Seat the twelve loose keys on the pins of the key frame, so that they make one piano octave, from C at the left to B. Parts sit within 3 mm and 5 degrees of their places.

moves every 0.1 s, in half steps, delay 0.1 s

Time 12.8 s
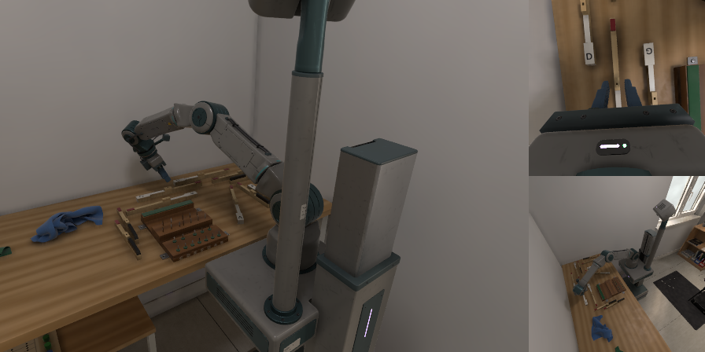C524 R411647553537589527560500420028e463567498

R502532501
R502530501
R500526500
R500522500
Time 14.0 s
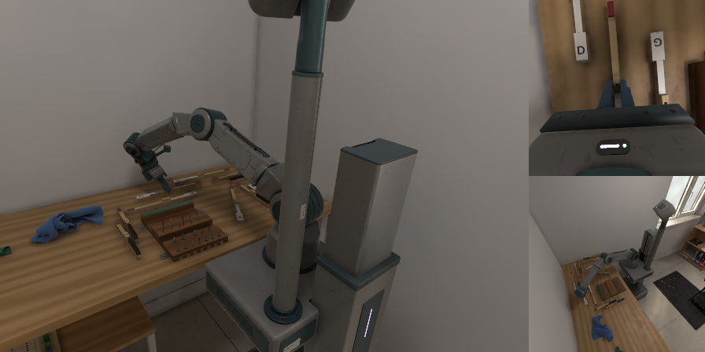C524 R411658554537589527560500420012e461573500

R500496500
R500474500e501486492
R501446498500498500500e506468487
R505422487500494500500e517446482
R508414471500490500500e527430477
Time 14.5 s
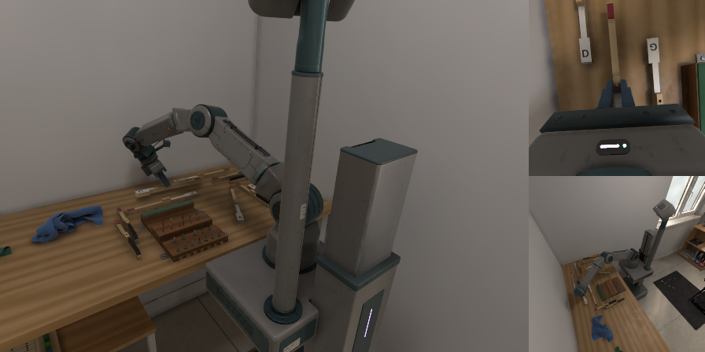C524 R411651553536589528561500420013e462569499

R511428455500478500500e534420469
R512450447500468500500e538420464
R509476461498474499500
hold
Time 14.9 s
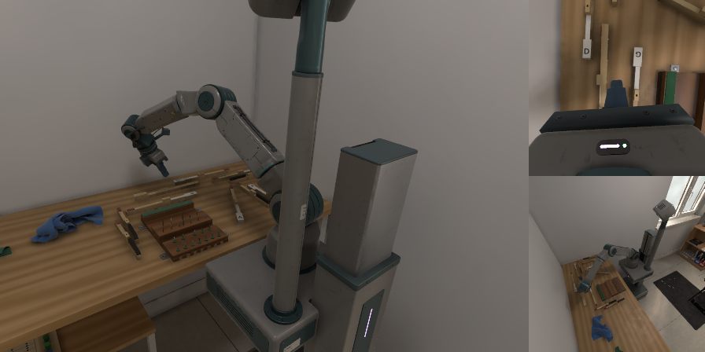C524 R413637544531589533573500432000e469554493

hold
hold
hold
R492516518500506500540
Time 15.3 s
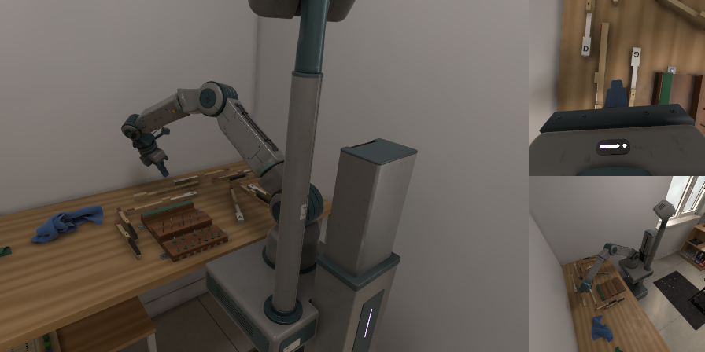C524 R414637544531589533575499433000e470551492

R483532537500510500540
R477546549500516500525
R477546549502520501500
R482540540502516501500
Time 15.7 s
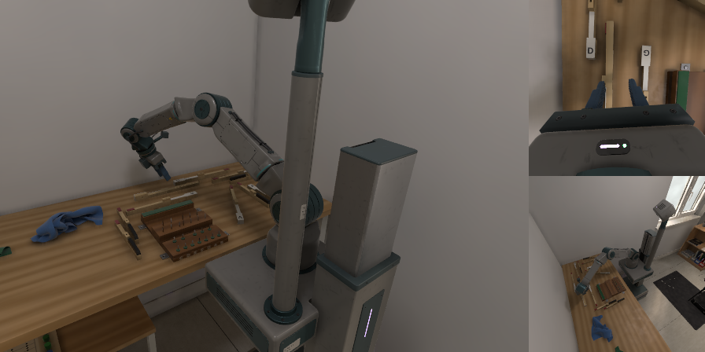C524 R410644551533589531568499427043e466560495

R486530529502510501500
R495516515499506502500
R498508506
R500502500500500500500
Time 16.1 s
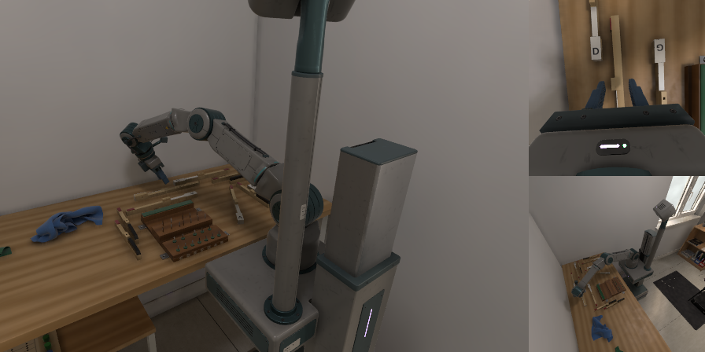C524 R407649556535589528563500422043e461572499

hold
hold
hold
R501520503
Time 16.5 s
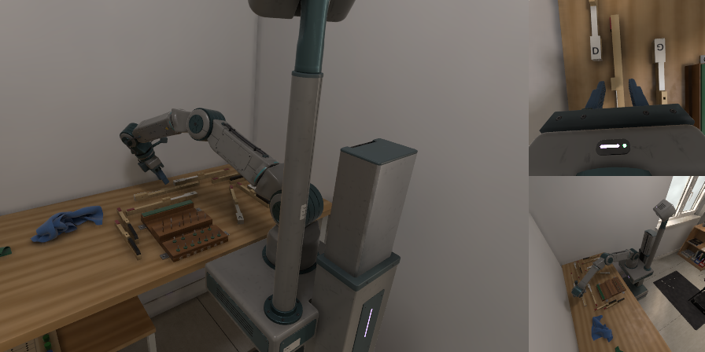C524 R407649556535589528563500422043e461572499

R503542503
R503550503500502500500
R502540501
R500528500
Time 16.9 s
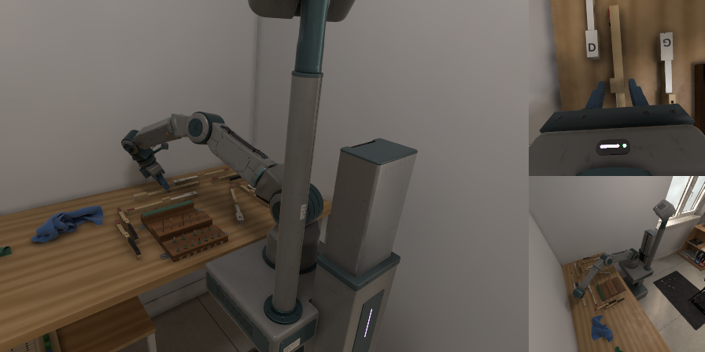C524 R408657556535589528563500422043e460576500

R500520500
R500510500
hold
hold
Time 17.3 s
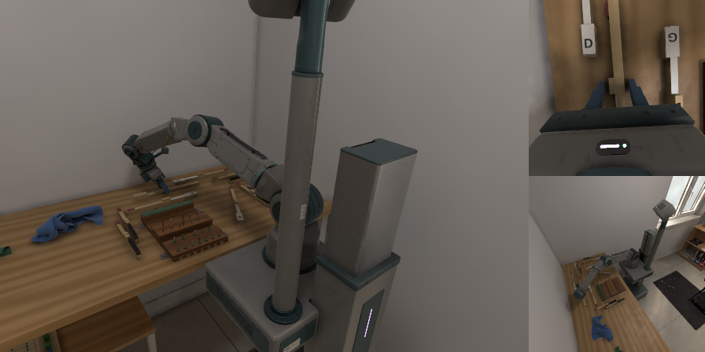C524 R408661556535589528563500422043e459578500

R500500500500500500460
R500500500500500500460
R500500500500500500471
hold
R500496500
R500474500
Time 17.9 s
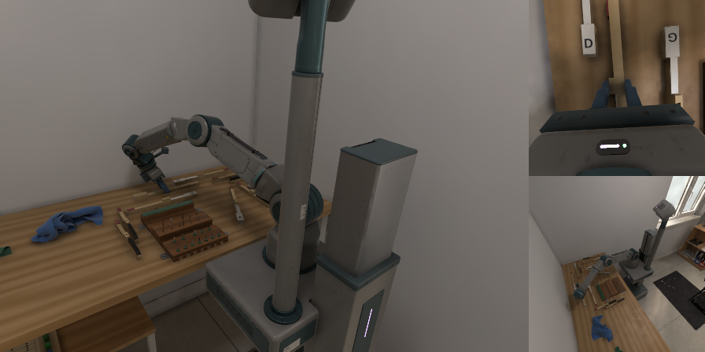C524 R408661556535589528563500422028e459578500

R499448497
R499422485500496500500
R496414469500492500500e512434472
R490424444500482500500e514422460
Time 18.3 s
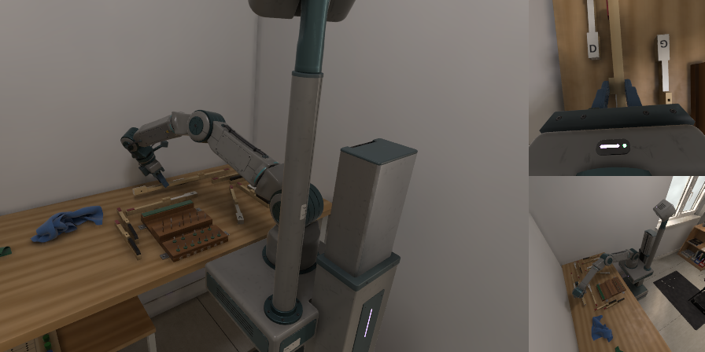C524 R407651555535589529563500423028e461572499

R485444421500472500500e517420455
R484466412501464498500
R483480414500462500500
R484490416500462500500
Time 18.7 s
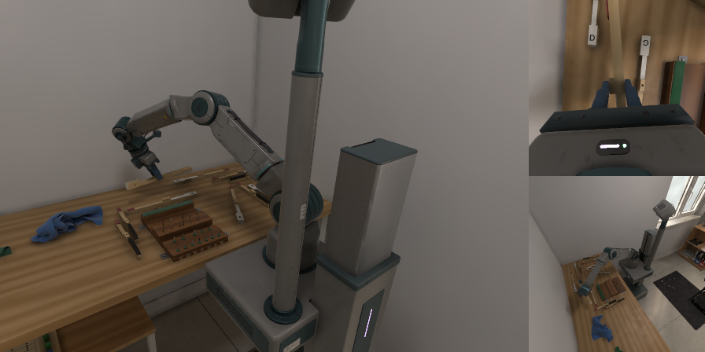C524 R405639541529589535576500436028e464556490

R483494414500462500500
R483496414500460500500
R483500414500460500500
R485500414500460500500
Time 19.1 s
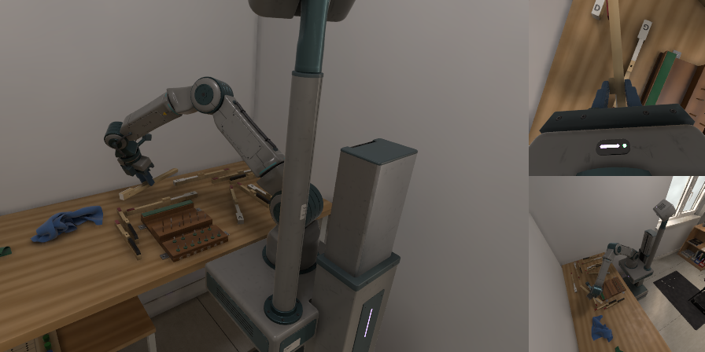C524 R401638523518589542592500460028e468546482

R483500414498462499500
R483498414498462499500
R481498413500462500500
R484500412500460500500
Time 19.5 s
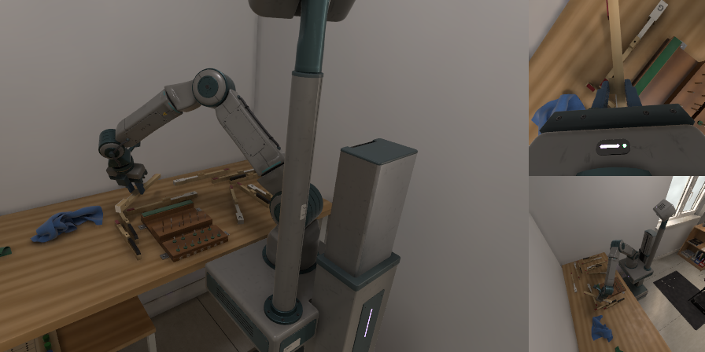C524 R398638505506589545599500487028e470540476

R484500412500460500500
R484500412500460500500
R482498411500462500500
R482500411500462500500
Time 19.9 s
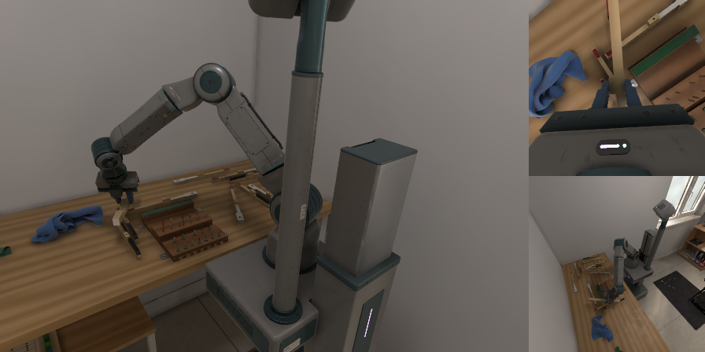C524 R395638487493589545599500516028e471537470

R484500412500462500500e502490471
R484500410498460499500e502490471
R484500410498460499500
R484504410500460500500
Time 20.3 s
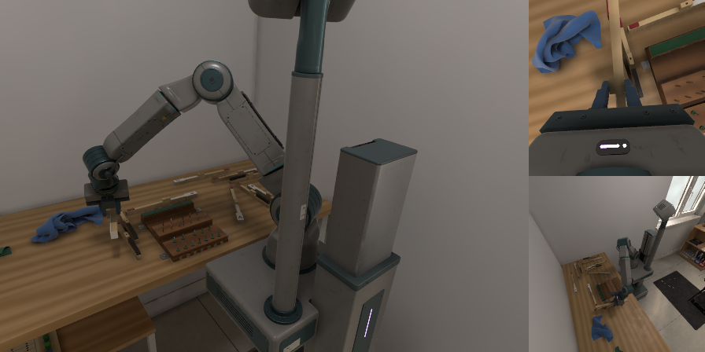C524 R391638468481589541590500543028e471535464

R484510412499460502500
R484520410499460502500
R484534416500464500500
R489556439500472500500
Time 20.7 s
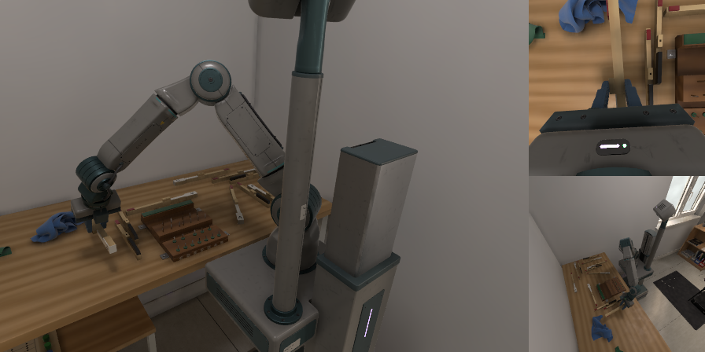C524 R388640449469589534574500567028e469535460

R495574466500480500500
R498572489
R499556496
R500536500
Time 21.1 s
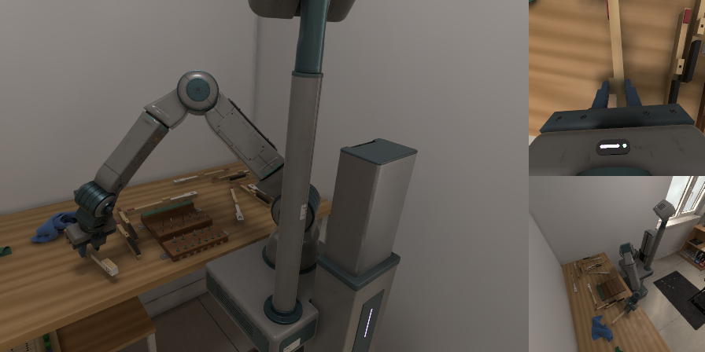C524 R386654441465589529563500578028e462542457

R502524501
R502516501
R500514500
R500508500500498500500
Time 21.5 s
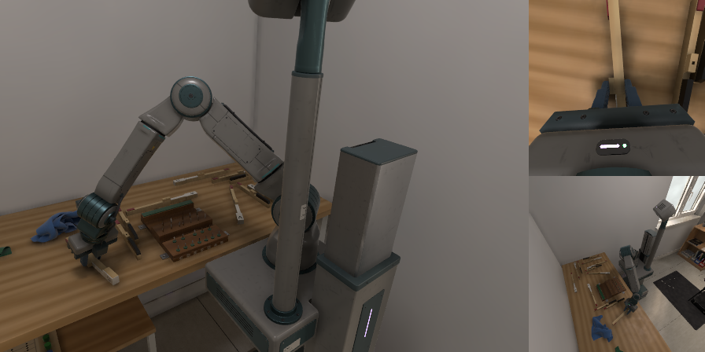C524 R386660440465589529563500578028e459545457

hold
hold
hold
R500500500500500500513
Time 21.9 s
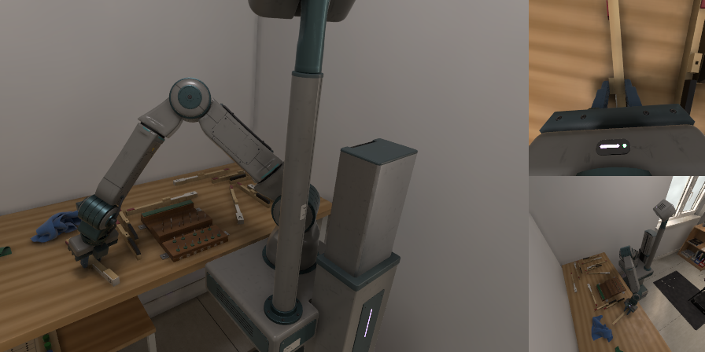C524 R386661440464589529562500578028e458545457

hold
hold
hold
R500496500
R502478501
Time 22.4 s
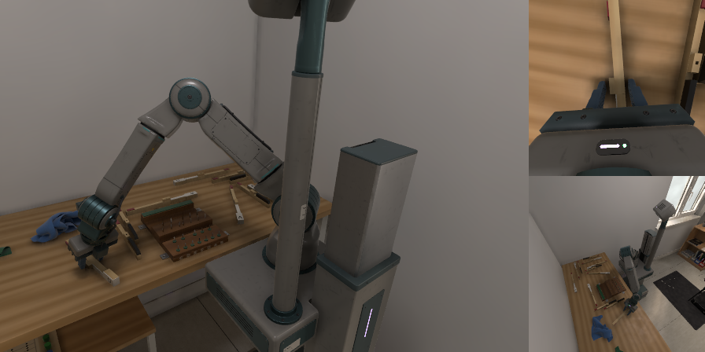C524 R386661440464589529562500578041e458545457

R502458501500502500500
R501450503501510503500
R499454502501518503500
R501468503503526503500
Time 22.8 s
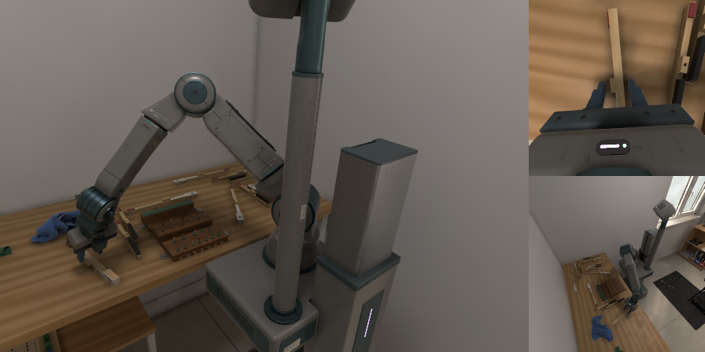C524 R386654441465589530565500576041e462542457

R503480503505532504500
R502490505507536504500
R501490503507538504500
R502490505507538504500
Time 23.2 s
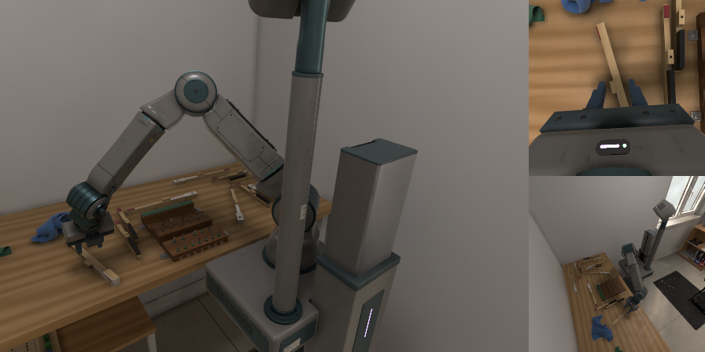C524 R387649441470587540580500561041e462541453

R503488503505536504500
R503488503506536502500
R501488503508536503500
R500490500508536501500
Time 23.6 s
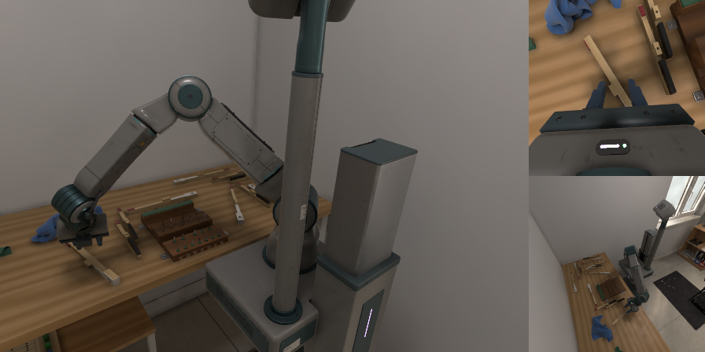C524 R387646442479584550593500537041e459543448

R500492500508538501500
R498496499508538501500
R497500497506536500500
R497502497506536500500
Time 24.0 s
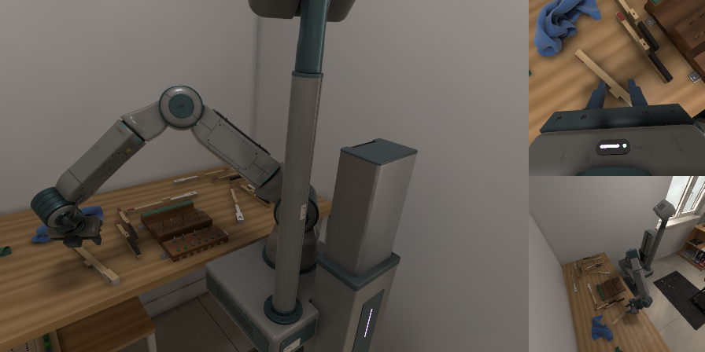C524 R387645442493581559599500511041e454548444

R499504497508536501500
R499506497509536499500
R499506496507536498500
R501506498507536498500
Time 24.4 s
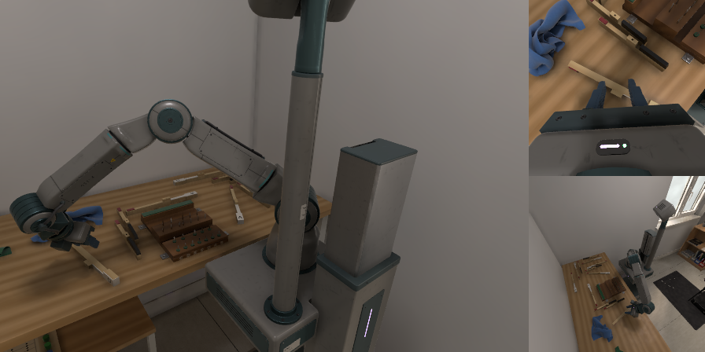C524 R386645441509578562599500485041e449556440

R501506496507536498500
R499508496508536496500
R498508495508536496500
R498506495505534498500
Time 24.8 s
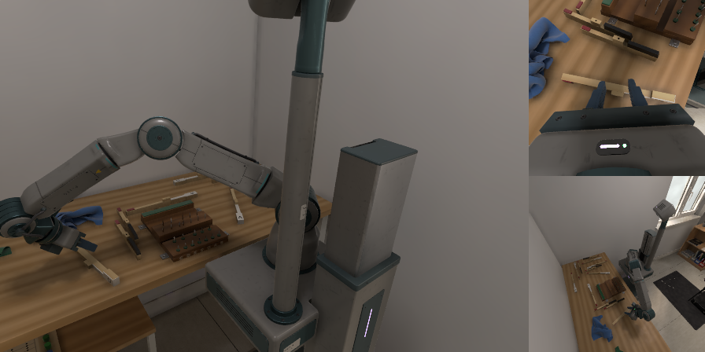C524 R386647440527574561591500459041e443566436

R498506495505530498500
R499506497503522497500
R499506497503516497500
R500502500503510499500
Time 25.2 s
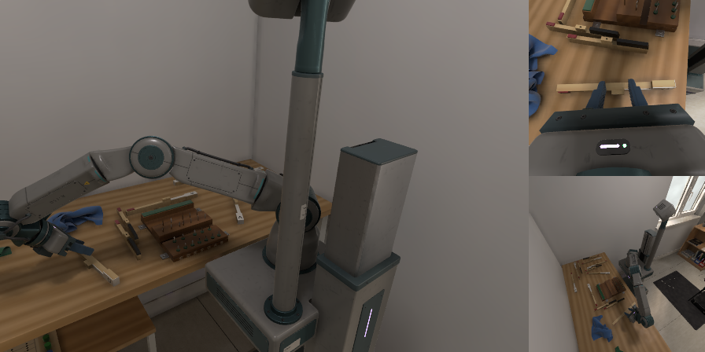C524 R386648439541571557581500441041e439576434

R500504500
hold
hold
R502500501
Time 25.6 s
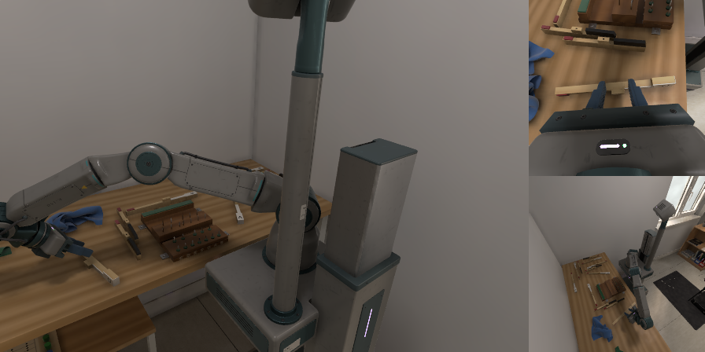C524 R386649439544570555578500437041e438579433

hold
hold
hold
R494510494
R489522488500498500500
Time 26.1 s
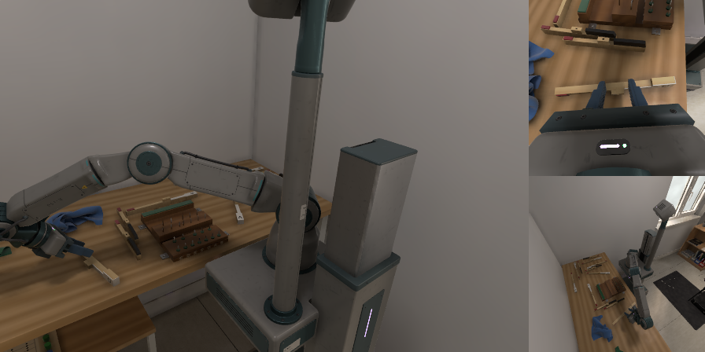C524 R386649439544570555578500437041e438579434

R488536485
R491538489500498500500
R499532497
R503520503498498499500
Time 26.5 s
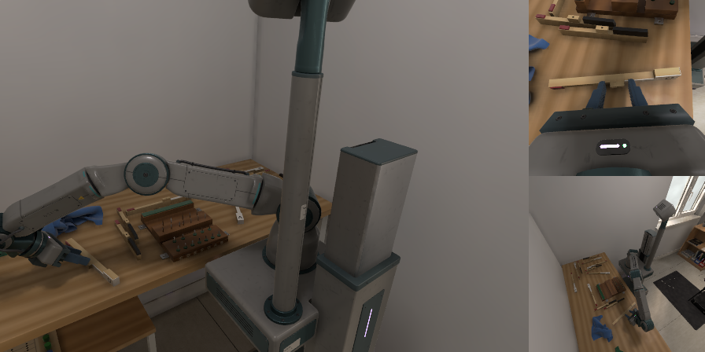C524 R384655436544570556579500438041e436586431

R506510508
R504506506500500500500
R504506506
R504506506
